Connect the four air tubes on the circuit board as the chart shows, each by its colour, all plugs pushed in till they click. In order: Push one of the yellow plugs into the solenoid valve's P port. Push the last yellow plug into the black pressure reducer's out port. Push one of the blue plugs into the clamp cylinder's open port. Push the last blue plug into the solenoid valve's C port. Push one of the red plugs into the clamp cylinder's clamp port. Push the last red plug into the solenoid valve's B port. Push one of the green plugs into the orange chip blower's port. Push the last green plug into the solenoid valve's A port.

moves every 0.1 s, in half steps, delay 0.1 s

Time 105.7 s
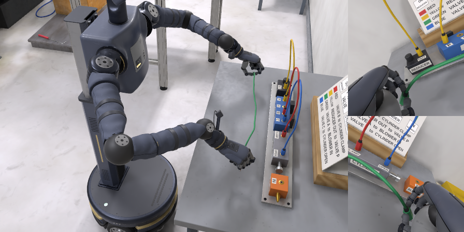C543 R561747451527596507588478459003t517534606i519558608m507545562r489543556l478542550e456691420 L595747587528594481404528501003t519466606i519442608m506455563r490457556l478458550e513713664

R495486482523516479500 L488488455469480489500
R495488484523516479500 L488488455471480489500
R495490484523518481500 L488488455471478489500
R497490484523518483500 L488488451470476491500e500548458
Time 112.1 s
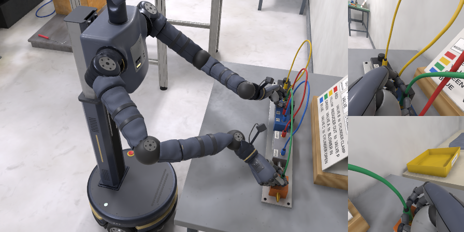C543 R595743432579561503511491401003t518534606i518558608m507545562r489543556l478542550e478709435 L621743533574560470458506410002t518466606i518442608m506455563r490457556l478458550e531725591

hold
R500508502 L500506500
R500510500 L500510500
R500514500 L500514500500500502500
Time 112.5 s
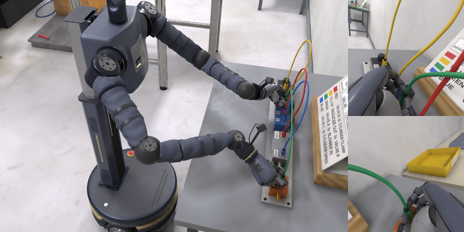C543 R595744432579561503511491401003t518534606i518558608m507545562r489543556l478542550e478709436 L621743533574560470458506410002t519466606i518442608m506455563r490457556l478458550e531725591

R500520502500500504500 L500520498500500504500
R500522502500500508500 L500522498502500508500
R500522502501500512500 L500524498505500512500
R500526502501500514500 L500528498505500516500
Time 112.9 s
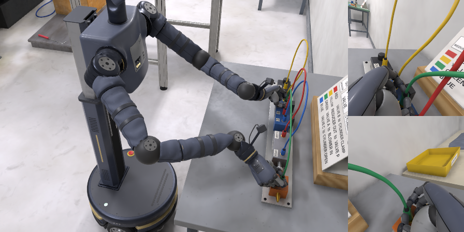C543 R595745432578563503511491401003t519534606i518558608m507545562r489543556l478542550e479709436 L621745533573562470458507410002t519466606i518442608m506455563r490457556l478458550e531724589

R500530502501500516500 L502532498503500516500
R502534502501500514500 L502536498503500516500
R502536502501500512500 L502538500503500514500
R502536502t498515492 L502540500
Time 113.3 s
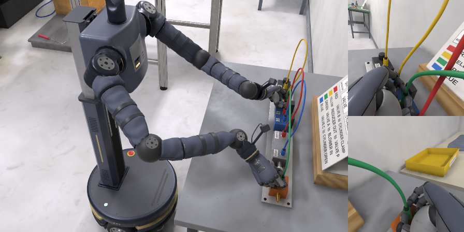C543 R595746432573568502511491401003t521535605i518559608m507545562r489543556l478542550e480708437 L621746533569567472457506410002t521465606i518441608m506455563r490457556l478458550e531723588

L504538500500500508500
R500528502t499516491 L504536500
R500524502 L504530500
R500516502 L504520500
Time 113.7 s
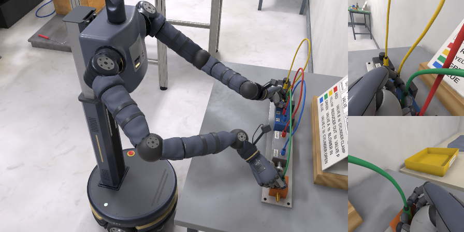C543 R595747432572570502512491401002t522535605i518559608m507545562r489543556l478542550e481708437 L621746533567569474458507410002t522465606i518441609m506455563r490457556l478458550e532723587

R500508502 L504512500
R500502502 L502506500
R500500502 L502504500
hold
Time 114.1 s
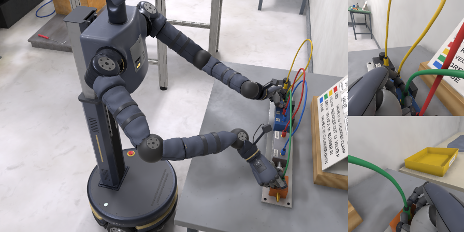C543 R595747432571571502512491401002t521535605i518559608m507545562r489543556l478542550e480708437 L621746533566571474458507410002t521465606i518441609m506455563r490457556l478458550e532723587

L502504500
R500500500
hold
Lt499487493i503516491
L502502498t499495498i501506498
L504500498t500501500i500499500
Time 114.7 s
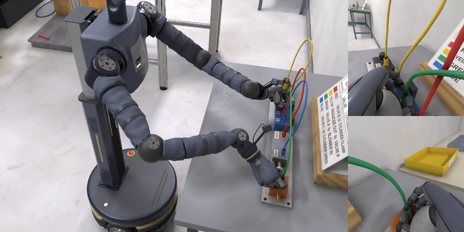C543 R595747432571571502512492401002t521535605i518559608m507545562r489543556l478542550e480708437 L621746533566571474458506410002t521465606i519441609m506455563r490457556l478458550e532723587

L504496498t500502501i499498500
Lt501504500i500496499
L504496500t501505500i500496500
Rt498512494i503486492 Lt499507501i499493499m500501505r500502504l500500503
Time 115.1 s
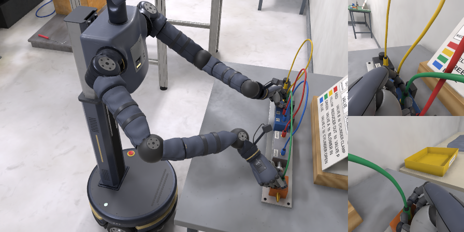C543 R595747432571571502512492401002t521535605i518559608m507545562r489543556l478542550e480708437 L621746533565571474457506410005t521467606i518439609m506455563r490457556l478458550e532722587

Rt498509496i502489494 Lt497509502i499492499m500502507r500501504l500501504
Rt498508496i502490494 Lt497509502i499492499m500501509r500502507l501503506
Rt498509495i502489493 Lt497508501i499493500l500502503
Rt499511494i503487492 Lt498504499m500499504r500500504l501502504
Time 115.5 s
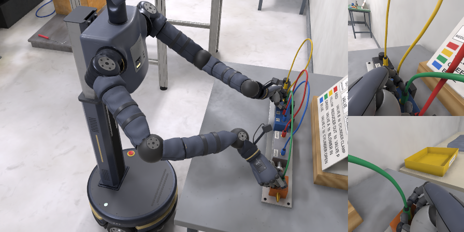C543 R595747432571570503512492401003t521534606i518559608m507545562r489543556l478542550e480708437 L621745532565571473457505410013t517474607i518435607m506457571r490459561l478460555e532722587

Rt499514492i503485490 Lt500498499i500501501m500500503r500500504l501501504
Rt500516491i504484489 Lt501496499i500503501m500500502
Rt499515492i502485490 Lt502496500r500501502
Rt499512494i502487492 Lt501495500i500504501
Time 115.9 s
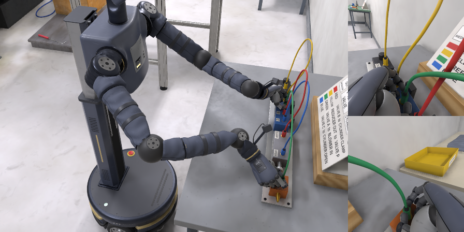C543 R595747432571570503512492401003t520534606i519558608m507545562r489543556l478542550e480708437 L621745532566571473457506410012t516474606i518437607m506457574r490459566l479461560e532722587

Rt500514493i503486491 Lt501496500i500504500
Rt500516491i504484489 Lt501496500i501505500
Ri504483489 Lt501497500i500499500
L502502500t501497500
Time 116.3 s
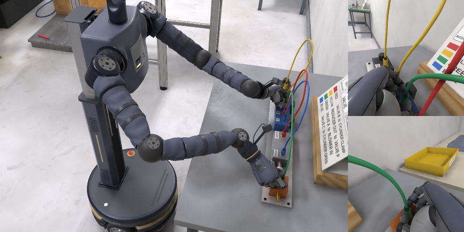C543 R595747432571571502512492401003t520534606i518558608m507545562r489543556l478542550e480708437 L621745533565571474457506410005t517469606i518441608m506457574r490460566l479461560e532722587

R500502502 Lt500496500
Lt500496500
Lt500498498i500504498m500500499r500500499l500500499
Lt501492495i502511495m500500497r500500497l500500498
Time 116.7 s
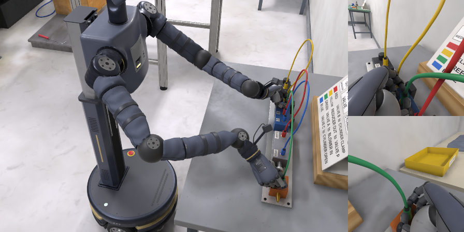C543 R595747432571570502512492401003t520534606i518558608m507545562r489543556l478542550e480708437 L621745532565571473457506410003t517466607i518439608m506457575r490460566l479461560e532722587

Lt502486491i503517491l501500497
Lt503482490i504517490m500500497r500500497
Lt502482490i503517490m500500497r500500497l501499497
Lm500500497r500500497
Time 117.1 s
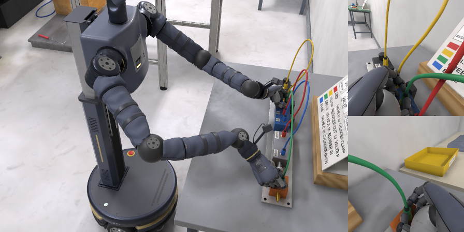C543 R595747432571571502512492401003t520534606i518558608m507545562r489543556l478542550e480708437 L621745533565571473457506410003t517466606i518441608m506457570r490460562l479461556e532722587

Lt503481489m500500497r500500497l500500498
Li504518489m500500497r500500497l500500498
hold
Lm500500497r500499497l500499498
hold
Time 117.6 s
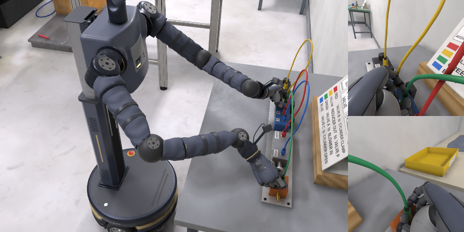C543 R595747432571571502512492401003t520534606i518558608m507545562r489543556l478542550e480708437 L621745533565571473457506410003t517466607i518441608m506457566r490460558l479460553e532722587

hold
Lm500499498r500499499l500499499
hold
hold
Lm500499499r499499499l500499499
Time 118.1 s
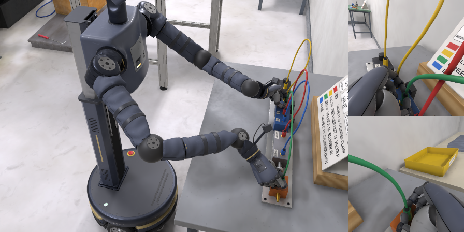C543 R595747432571571502512492401003t520534606i518558608m507545562r489543556l478542550e480708437 L621745533565571473457506410003t517466607i518441608m506455563r490458556l478458551e532722587

R500504502 L502504500
R500506502 L502506500
R500510502 L502512500
R500518502e502502502 L502520500
R498524502e502502502 L502528500
R500530502 L502534500
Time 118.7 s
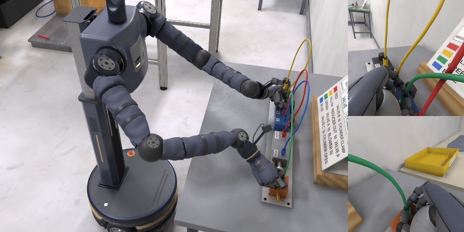C543 R595747432572570502512491401003t521535605i518559608m507545562r489543556l478542550e481708437 L621746533566570473457506410003t519466606i518441608m506455563r490458556l478458551e532722587

R500534502 L502536500
R500536502 L504536500
L504534500
R500530502 L506530500
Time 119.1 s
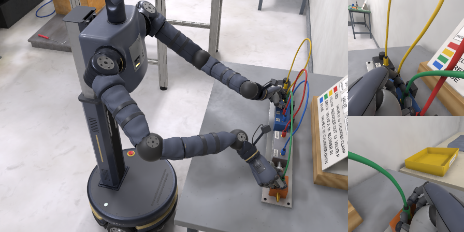C543 R595747432572569502512491401002t523535604i518559608m507545562r489543556l478542550e481708437 L621746533567569473457507410003t520466606i518441608m506455563r490458556l478458551e531723587

R502522502 L506522500
R502514502 L506512500e504498508
R502508500 L506506500
R502504500 L506502498
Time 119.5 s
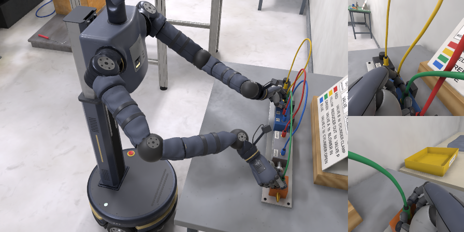C543 R595747432571570502512491401002t523535605i518559608m507545562r489543556l478542550e481708437 L621746533566570474457506410003t520466606i518441608m506455563r490458556l478458551e532722587

R500502500 L504500498
hold
L504500500
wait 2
R486500501t499508496i502491495 L492496504t500490495i502510495
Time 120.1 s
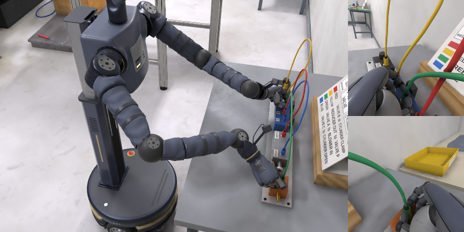C543 R595747432571571502512492401002t522535605i518559608m507545562r489543556l478542550e480708437 L621746533565571474458506410003t520466606i518441608m506455563r490458556l478458551e532722587

R470494497t501500500i500499500 L477490511t500500499i500501500
R442478493t500498500i500501500 L451476524t500502500i500499500
R411460488500500500500t499498499i500503499e429474447 L426458538500502500500t500503501i500497499
R405442483500488498500t498494501i499508500m500499502r500499502l500499501 L418444546500514498500t499506500i499492499m500501502r500501502l500501501
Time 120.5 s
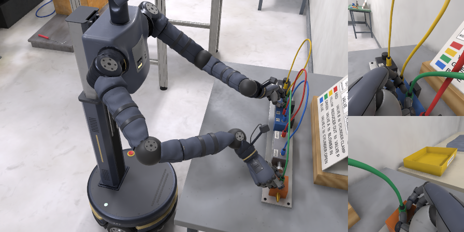C543 R590746431570571503512492401003t523534605i518559609m507545562r489543556l478542550e475707433 L617745535565571474457505410003t520466606i518442609m506455563r490458556l478458551e531725592

R411444478500474500500t497495501i499506499m500499506r500498504l500499503 L424446552500526500500t498504500m500501505r500503503l500500503e491520601
R419448476500468502500t496497501r501496505l501498506 L434452551500532500500m500500506r500501506l500501504e491510605
R425452478500468500500t497499500m500500506r500499506l501499503 L440454547500530500500i500499500m500500506l501502506e489502595
R441460483502476500500t498499500m500500506r500500504l501498505 L452464536500522500500m500500506r500500503
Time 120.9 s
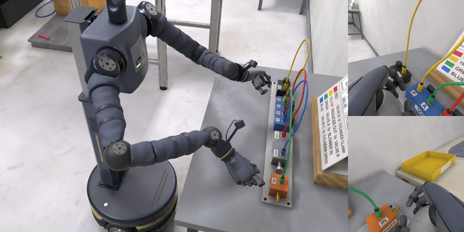C543 R568734427569571514529492405011t519529606i517566608m507544568r490540560l478541555e448695419 L599732546559571462441506419012t518471607i517434608m506455568r490460560l478459554e529730617

R461474488502488500500r500501503 L467476524500512500500m500501505r500500502l500501502
R484490495m500499504r500500502 L487490511r500500502l500500502
R498500498500498500500t499500500r500500502l500500502 Lr500500502
Rr500500502 L502502500m500500501r500500502
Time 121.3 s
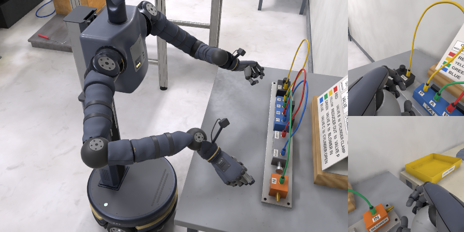C543 R561729426567571521537492407012t518528606i517566608m507544573r490541564l479539558e442691418 L592727551556570457435506424011t518472607i517434608m506456573r490460564l478460558e527730622

Lr500500502
R498498500 Ll501501501
hold
hold
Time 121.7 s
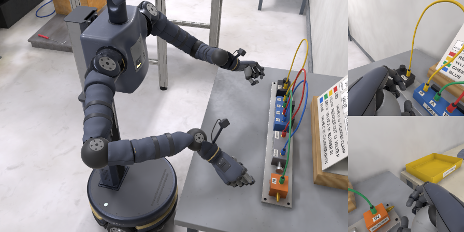C543 R561729425567571521537492407011t517528606i517566608m507543574r490541566l478539559e442691418 L592728551556571457435506424011t518472607i517434608m506456574r490460566l478461559e528730622

hold
hold
hold
hold
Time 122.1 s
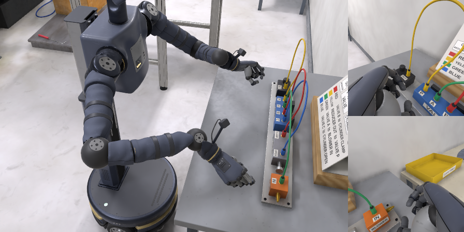C543 R561729425567571521537492407011t517528606i517566608m507543574r490541566l478539559e442691418 L593728551556571457435506424011t518472607i517434608m506456574r490460566l479461560e528730622

hold
hold
hold
hold
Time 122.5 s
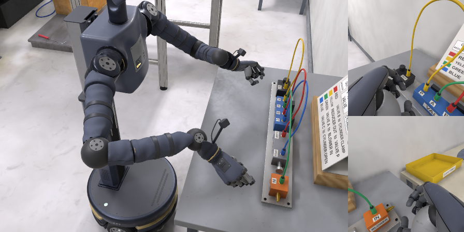C543 R561729425567571521537492407011t517528606i517566608m507543574r490541566l478539559e442691418 L593728551556571457435506424011t518472607i517434608m506456574r490460566l479461560e528730622

hold
hold
hold
hold
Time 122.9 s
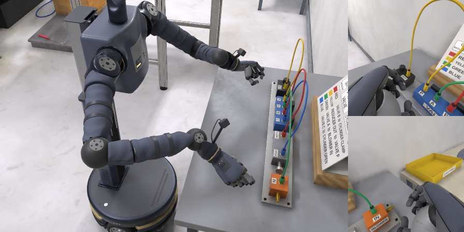C543 R561729425567571521537492407011t517528606i517566608m507543574r490541566l478539559e442691418 L593728551556571457435506424011t518472607i517434608m506456574r490460566l479461560e528730622

hold
hold
hold
hold
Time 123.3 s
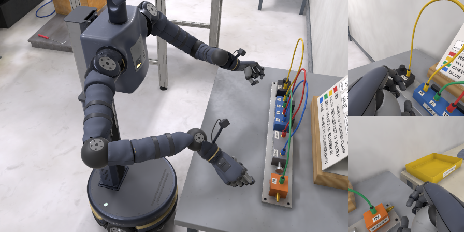C543 R561729425567571521537492407011t517528606i517566608m507543574r490541566l478539559e442691418 L593728551556571457435506424011t518472607i517434608m506456574r490460566l479461560e528730622

done
